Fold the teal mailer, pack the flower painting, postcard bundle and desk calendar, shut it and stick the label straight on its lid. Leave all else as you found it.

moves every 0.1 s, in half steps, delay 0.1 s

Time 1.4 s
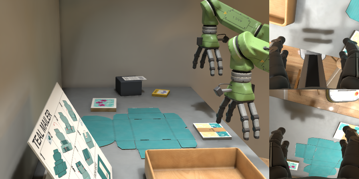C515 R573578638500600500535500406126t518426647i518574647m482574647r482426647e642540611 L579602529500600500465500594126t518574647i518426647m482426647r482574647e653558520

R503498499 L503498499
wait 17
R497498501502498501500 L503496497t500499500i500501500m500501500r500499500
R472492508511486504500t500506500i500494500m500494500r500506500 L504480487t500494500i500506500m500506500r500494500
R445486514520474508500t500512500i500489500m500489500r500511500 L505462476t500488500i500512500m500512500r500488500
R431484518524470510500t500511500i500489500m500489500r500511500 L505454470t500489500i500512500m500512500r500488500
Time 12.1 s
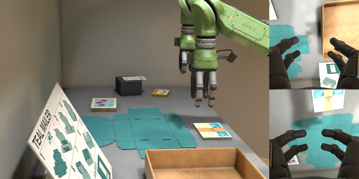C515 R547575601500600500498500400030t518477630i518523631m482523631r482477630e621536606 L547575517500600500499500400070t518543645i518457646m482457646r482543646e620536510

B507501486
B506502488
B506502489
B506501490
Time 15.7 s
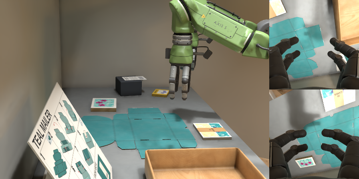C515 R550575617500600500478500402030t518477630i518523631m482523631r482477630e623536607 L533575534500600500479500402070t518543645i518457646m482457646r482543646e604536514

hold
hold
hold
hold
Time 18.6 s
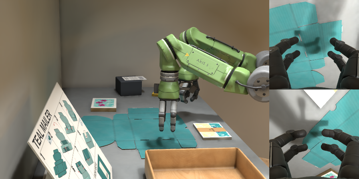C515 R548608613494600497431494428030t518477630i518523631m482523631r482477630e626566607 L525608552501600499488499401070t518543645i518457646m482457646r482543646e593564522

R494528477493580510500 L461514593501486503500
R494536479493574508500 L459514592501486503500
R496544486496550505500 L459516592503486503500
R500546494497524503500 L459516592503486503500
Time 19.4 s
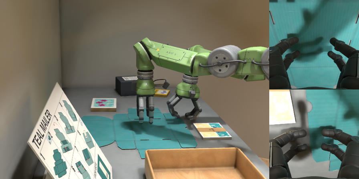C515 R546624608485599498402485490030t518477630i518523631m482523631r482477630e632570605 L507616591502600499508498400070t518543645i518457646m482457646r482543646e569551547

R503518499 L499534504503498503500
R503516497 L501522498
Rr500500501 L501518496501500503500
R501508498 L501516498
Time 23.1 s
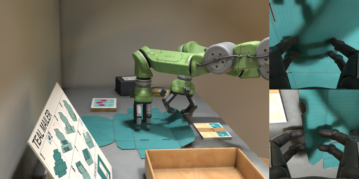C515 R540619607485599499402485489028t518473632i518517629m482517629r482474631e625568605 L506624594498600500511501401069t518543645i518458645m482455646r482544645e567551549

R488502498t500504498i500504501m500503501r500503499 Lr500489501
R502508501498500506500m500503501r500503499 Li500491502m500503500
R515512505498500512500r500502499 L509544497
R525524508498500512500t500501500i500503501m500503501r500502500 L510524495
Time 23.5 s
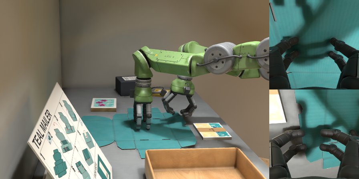C515 R541619607483598498402482489029t518476630i518520630m482520630r482475630e627568605 L506624595498600500511501401069t518543645i518458645m482455645r482544645e567551549

R522528505499500510500i500502501 L508500488m500503500
R514530502500500508500 L504490455r500491501
R506526500500500508500 L498486418m500500499r500497500
R499514497500500508500 L503494404i500505499m500499500r500506500
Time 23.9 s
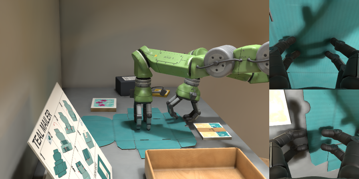C515 R544625608475597497404475490030t518477630i518523630m482523630r482477630e637572605 L506623591500600500510500401077t518543645i518450647m482458645r482535646e569554546

R494506494500500506500 L506506412i500507498m500499500r500509499
R487502494500500506500 L504518447
R484498497500500506500 L500524481i500504499
R482492498500500508500t500501501 L498528499
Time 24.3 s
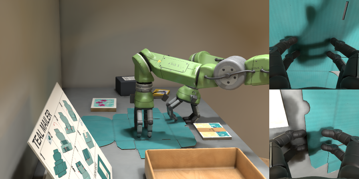C515 R543626608471596497405470490030t518476630i518523630m482523630r482477630e638573605 L506623574500600501510501401072t518543645i518456645m482457645r482541645e574560536

R482482498499500510500 L503536499t500499500
R480470498498500514500e502508501 Li500500501r500501501
R472462495498500518500t500503499
R462456494497500522500t500504499r500503499 L506536495m500498501
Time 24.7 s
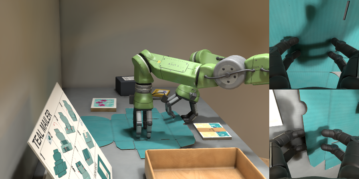C515 R540622608464593496407464490032t518474632i518523630m482523630r482474631e638574605 L505624574498600500511500401071t519545645i518458644m482458645r482543644e573560537

R452454491496500526500t500505498r500505499 Lt500497501i500499502
R444462491496502526500t500506498
R438474491497502524500t500506499 Lt500496501m500497501r500500502
R433486492497500522500r500504499 Lt500496500
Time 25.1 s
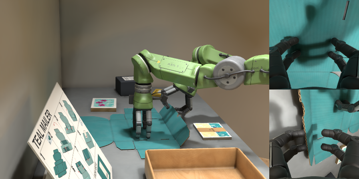C515 R532614607449586494415448490031t518476630i518523630m482523630r482476631e639575605 L505624574499600500511500401071t519545645i518458645m482458645r482543645e572560537

R438502491499500516500r500502500 Lt500496500m500497501
R445512493498502512500r500499500 Lt499496500i500499502
R456520495 Lt499496500
R465522498499500504500
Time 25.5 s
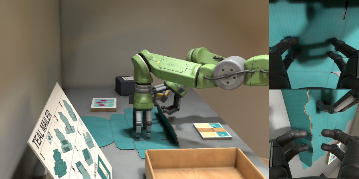C515 R520612605439579493422438491028t518479630i518523630m482523630r482479630e634577605 L505624574498600500511500401071t519544645i518457645m482458645r482543645e572560536

R475520499t500500501 Lt500496500
R484516499 Li500498502m500496500
R489510501t500499501
R492508500t500498502r500499501
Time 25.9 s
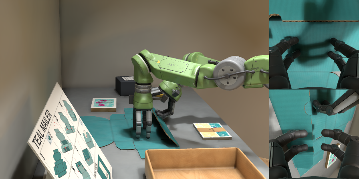C515 R515616604437578493423437492027t518480630i518523630m482523630r482478630e630578605 L505624574498600501511501401070t518543645i518457645m482458646r482543645e573560536

hold
Rt500498502r500499501 Lm500501500
Rt500497502 Lm500502500
R497506501501500498500
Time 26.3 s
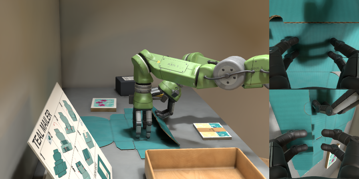C515 R515616604437578493423437492028t518479630i518523630m482523630r482477630e630578605 L505624574499600501511501401069t518543645i518458645m482455646r482543645e572560537

R511496504502500488500r500499501
R530486505503502476500t501497502
R542490505504502466500 Lm500501500
R544500505504500459500t500498502r500501500 Li500497502
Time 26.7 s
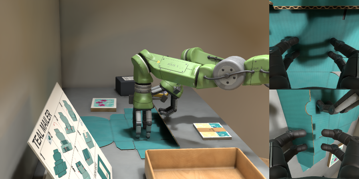C515 R520613605446584494416446491030t519477631i518523630m482523630r482476631e629576605 L505624574499600501511501401069t518542645i518458645m482456646r482543645e572560537

R538512506504500459500t500499501 Lm500502500
R532520506504500466500 Lm500501500
R536528505504500474500t500501499 Lr500501502
R538528506501500484500 Lt501498500
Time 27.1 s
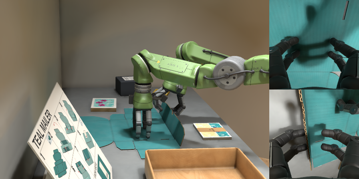C515 R529617606469595497405469490032t519475632i518523630m482523630r482477631e624571605 L505624574499600501511501401069t518542645i518458645m482457645r482543645e572560537

R526520504500500492500t499502498 Li500496502
hold
Li500495502
R496502499 Li500495501
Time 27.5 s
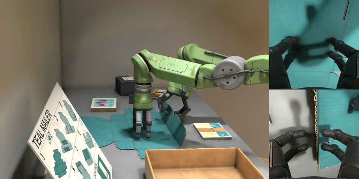C515 R534620607474596497404474490030t518477630i518523630m482523630r482477631e626571605 L505624574499600501511501401067t519542645i518458645m482457645r482544645e572560537

hold
Lt500500499
R496504501 Lt499500499i500495501
R494504500 Lt499501500r500500502
Li500494502
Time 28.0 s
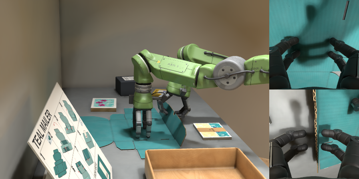C515 R534620607474597497404474490030t518477630i518523630m482523630r482477631e626571605 L505624574498600500511500401067t519541645i518458645m482457645r482543645e573560537

hold
hold
R493504502498496512500t500505500i500495500m500495500r500505500 L504538493499498496500t500501500
R488504505497494524500 L498538493499494496500i500493501
R490502505498496518500i500495500m500495500r500505500 L498538493
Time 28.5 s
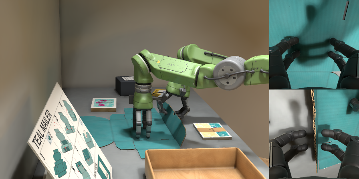C515 R533620607471596497405470489028t518478630i518522631m482522631r482478631e627572605 L505624574499600500511501401068t518542645i518458645m482457645r482543645e572560537

Rt500503500i500495500m500495500r500505500 L500536494
Ri500495500m500495500r500505500 L500524494i500493502
R494504498500500500500t500502500i500495500m500495500r500505500 L500508494m500501500
Rt500503500i500495500m500495500r500505500 L500496494r500501501
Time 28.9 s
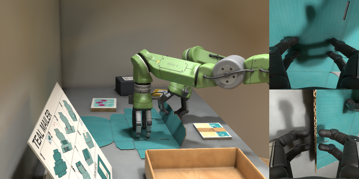C515 R532620607463593495408463487017t518483630i518516631m482516631r482484631e630573605 L505624574499600500513500401070t518543645i518457645m482456645r482542645e572560537

Rt500504500i500495500m500495500r500505500 L501484496
Rt500504500i500495500m500495500r500505500 L503478499i500498500r500502500
Rt500504500i500495500m500495500r500505500 L504478499i500504499r500500499
Rt500504500i500495500m500495500r500506499 Li500505498r500500499
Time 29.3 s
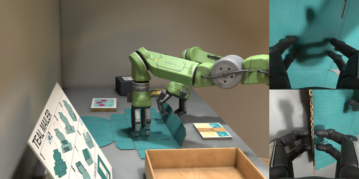C515 R531620607463593495408463487007t518487630i518510631m482510631r482490631e631574605 L504621574500600500514500401076t518543645i518451647m482457645r482543647e572559536

Rt500504500i500495500m500495500r500502499 Li500505499
Rt500504500i500500499m500500499r500501499
Rt500502500i500501499m500501499 Li500501500
Rt500505496i500490494m500490494r500512493
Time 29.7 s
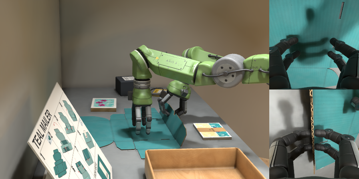C515 R531620607463593495408463487000t518491631i518507631m482507631r482491632e631573605 L505620574500600500514500401071t518543645i518456646m482457645r482543646e572558536

Rt501510492i500480487m500480487r500520486 L503498499
R503498499t501514489i500475481m500475481r500525481
R507498498
Rm500476482
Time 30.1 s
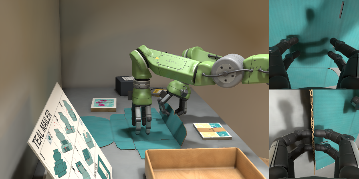C515 R531620607463593495408463487000t519492630i518506630m482506630r482492631e631573605 L505620574500600500514500401070t518543645i518457646m482457645r482543646e572558536

R503498499i500476482
hold
Rt499514490
R505500497
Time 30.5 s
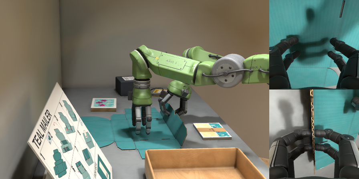C515 R532620607463593495408463487000t519492630i518506630m482506630r482492631e631573605 L505620574500600500514500401070t518543645i518457646m482457645r482543646e572558536

R514500496500504500500 L509498499500504500500
R523498493500508500500 L517498499500508500500
R533498489500510500500 L523498501500510500500
R538498487500512500500 L523498501500512500500
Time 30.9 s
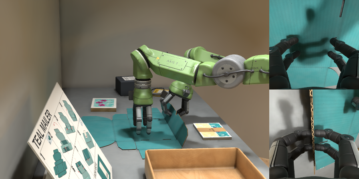C515 R534620606463593496408463490000t518492630i518506631m482506631r482492631e634573605 L506620574500600500511500401070t518543645i518457646m482457645r482543646e574559536

R542500486500514500500 L525500499500514500500
R542500486500514500500 L527500500500514500500
R540500485500514500500 L527500500500514500500
R538500487500512500500 L525500501500514500500
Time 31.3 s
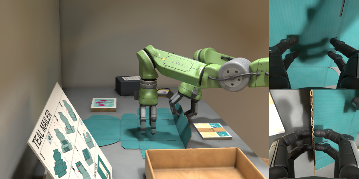C515 R543620604462593500407462499000t518492630i518506631m482506631r482492631e643573605 L511620574500600500501500400070t518543645i518457646m482457645r482543646e578561535

R533500489500510500500 L521500500500512500500
R524500491500508500500 L516500501500508500500
R514500494501506498500 L510498501
hold
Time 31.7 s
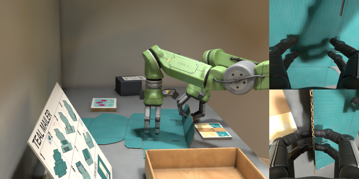C515 R549620602462592503408462506000t518492630i518506631m482506631r482492631e649573605 L515620574500600500492500400070t518543645i518457646m482457645r482543646e581563534

hold
hold
hold
hold
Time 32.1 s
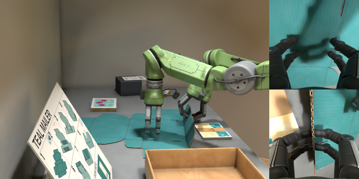C515 R550620601463593503408463507000t518492630i518506631m482506631r482492631e649572605 L516620574500600500492500400070t518543645i518457646m482457645r482543646e581563534

L501500498
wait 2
Rt500513490i500478483m500477482r500524482
Rt500507496i500488493m500488493r500513493 L505504497
Rt500499500i500499500m500499500r500501500 L508510496
Ri500501500m500501500r500499500 L508516496
Rt500498500i500502500m500502500r500498500 L504520499
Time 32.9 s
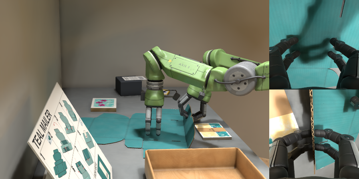C515 R550620601463593503408463507000t518492630i518506631m482506631r482492631e649572605 L516621574500600500492500400070t518543645i518457646m482457645r482543646e582564534

Rt500498499i500502499m500502499r500498499 L503522499
Rt500497499i500503499m500503499r500497499 L501522498
Rt500491500i500510499m500510499r500491499 L501528496m500499500
R498500499t500487501i500515500m500514500r500487500 L501536496
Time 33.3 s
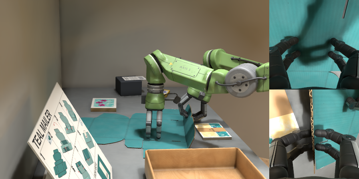C515 R550620601463593503408463507004t518489630i518509631m482509631r482489631e649572605 L516624574499600500492500400070t518543645i518457645m482458645r482544645e582565533

Rt500490500i500512500 L501536496
Rt500495500r500494500 Lr500498501
L501536496m500498501
Li500499502
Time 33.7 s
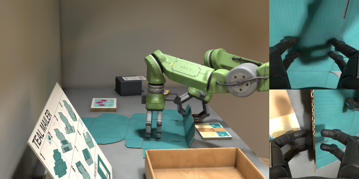C515 R551620601463593503408462507029t518477630i518522630m482522631r482478631e649572605 L516624574499600500492500400070t518543645i518458644m482458645r482544644e582565534

Lr500497502
Lt501499501m500497501
R494502500
R489504501 Lm500497501r500496502
R489504501 Lm500497501
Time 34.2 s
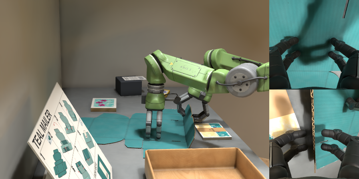C515 R550620601463593503408462507030t518477630i518523630m482523631r482477631e649572605 L516624574499600500492500400070t519543645i518457645m482458645r482544645e582565534

Li500498502
hold
Lm500496501
Li500498502r500496501
R497504529499500491500 Lt500499500
R500506573498498480500
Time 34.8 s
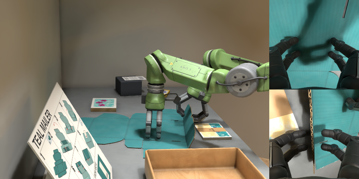C515 R550620601463593503408462507030t518477630i518523630m482523631r482477631e648573605 L516624574499600500492500400070t519543645i518457645m482458645r482544645e582565534

R496516599497498476500 Li500498502r500496501
R489530601498500479500
R477526574500482487500
R464506535503454499500 Lr500495501
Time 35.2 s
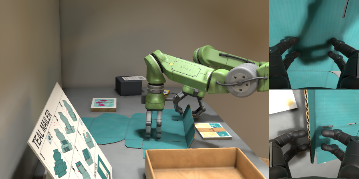C515 R550623619476597501403476507030t518477630i518523630m482523631r482477631e639572605 L516624574499600501492501400070t519543645i518457645m482457645r482543645e582565534

R459492504503436505500
R463490491500432506500 Lr500495501
R465490485499430504500 Lt499500500m500496500r500495502
R466490481499430502500
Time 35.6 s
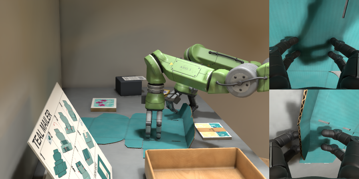C515 R544623622476597492409475467030t518477630i518523630m482523631r482477631e631572608 L516624574499600501492501400070t519543645i518457645m482457645r482543645e582565534

R467492477500432500500
R468492473500430500500
R472490468498430499500
R474490463496430501500t500502500e452494506 Le503510499
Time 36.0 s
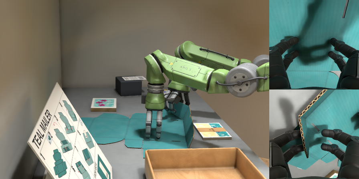C515 R538620617483597481438474426031t518476631i518523630m482523631r482477631e622570610 L516624574499600501492500400069t518543645i518457645m482455645r482544645e582565534

R478490457496434501500 Lt501500500m500500501
R483494453494438500500t501503499 Lr500494501
R492498451491448501500 Li500497502m500501500
R500502452489458501500 Lr500493502
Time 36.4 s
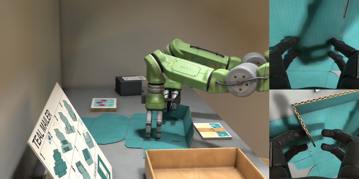C515 R534618608494596472482471406030t518476631i518523630m482523631r482477631e612568611 L516624574499600501492501400069t518543645i518458645m482455646r482544645e582565534

R506504454490470499500 Lm500502500
R512508460490482499500 Lr500493502
R517510466492490500500 Lm500503500
R517512474496496499500 Li500496502
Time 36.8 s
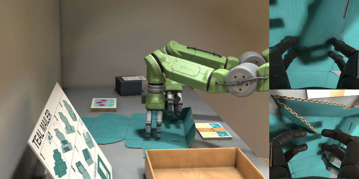C515 R537618598501593464505464407029t519478630i518523630m482523631r482477631e611568609 L516624574499600501492500400069t519543645i518458645m482455645r482544645e582565534

R511510485 Lm500503500r500492501
Lm500503500
R496504499
Rt499500500 Lm500503500
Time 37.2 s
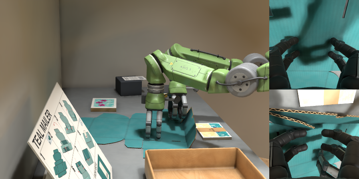C515 R540619594502593463506463407029t519478630i518523630m482523631r482477631e614569608 L516624574499600501492501400070t519543645i518457645m482456645r482544645e582565534

hold
R488498519504504499500t499499500
R472490548513510500500 Lr500492502
R463492566528514498500
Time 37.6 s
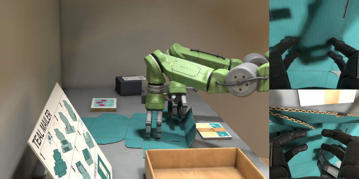C515 R539619595502593464505464407029t518478630i518523630m482523631r482477631e613569608 L516624574499600501492501400070t519543645i518457645m482457645r482544645e582565534

R463504570542516499500 Lt499501500
R455510564546512500500
R442510551538510499500 Lm500501500
R428508543523506499500 Li500496502
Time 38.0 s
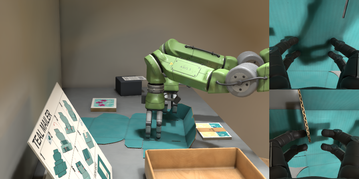C515 R532619610500599489495489401029t518477630i518523630m482523631r482477631e607567609 L516624574499600500492500400070t518543645i518457645m482458645r482544645e582565534

R423506539506502500500 Lt501500500r500492501
R427506546493500502500 Lm500500499
R434506557487500502500 Lm500499500r500492501
R437506562484500503500
